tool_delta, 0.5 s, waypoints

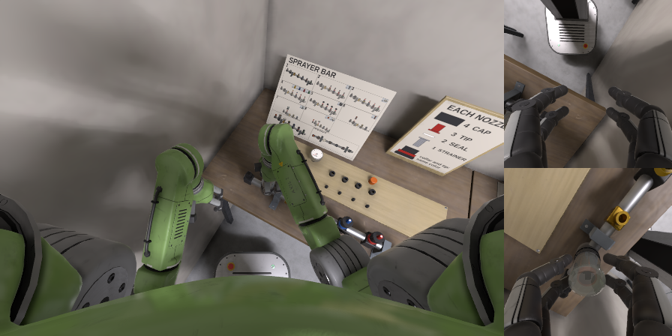R 59 688 297, 0 100 -1, 16 -1 -99, 45, tips 19 -30 147, 18 30 147, -18 30 146, -18 -30 146. L -150 641 203, -1 100 0, -100 -1 -1, 60, tips 18 38 147, 18 -38 147, -18 -38 147, -18 38 147. Base. Head 0 63. Camera 808, 0 89 45, 100 0 0

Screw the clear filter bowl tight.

R501500500501501366490t499505500i500495500m500496500r500504500 L500500500500500500499t500500500i500500500m500500500r500500500 B500500500
